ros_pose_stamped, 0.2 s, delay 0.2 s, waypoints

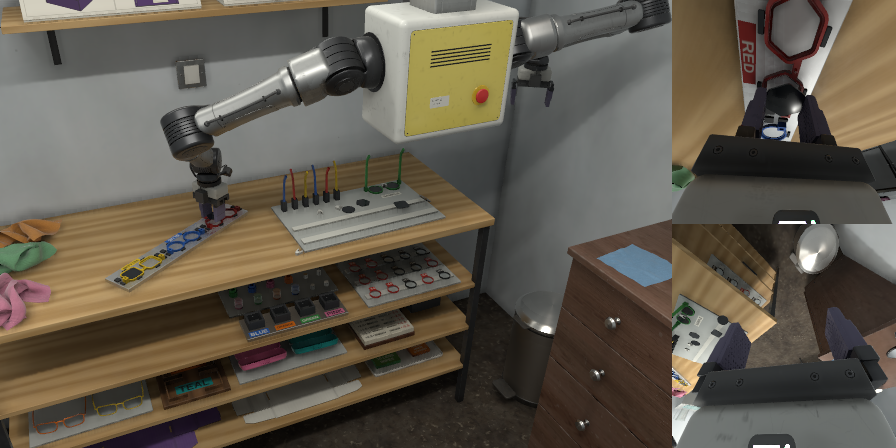R 241 -520 306, 0 0 -100, -57 -82 0, 94. L 403 471 46, 0 0 -100, -84 -55 0, 41. Base. Camera -1198 810 959, 78 -36 -51, -42 -91 0
right_pose: {position: {x: 0.2406, y: -0.5202, z: 0.3059}, orientation: {x: -0.954, y: 0.300, z: 0.001, w: 0.001}}
right_gripper: {position: 0.0940}
left_pose: {position: {x: 0.4025, y: 0.4714, z: 0.0463}, orientation: {x: 0.879, y: -0.476, z: -0.001, w: 0.002}}
left_gripper: {position: 0.0410}
base: {forward: 0.0000, left: 0.0000, turn_left: 0.000}

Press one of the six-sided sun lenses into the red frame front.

right_pose: {position: {x: 0.2409, y: -0.5202, z: 0.3061}, orientation: {x: -0.954, y: 0.300, z: 0.001, w: 0.001}}
left_pose: {position: {x: 0.4026, y: 0.4722, z: 0.0421}, orientation: {x: 0.876, y: -0.483, z: -0.002, w: -0.001}}
left_gripper: {position: 0.0366}
base: {forward: -0.0001, left: 0.0000, turn_left: -0.001}
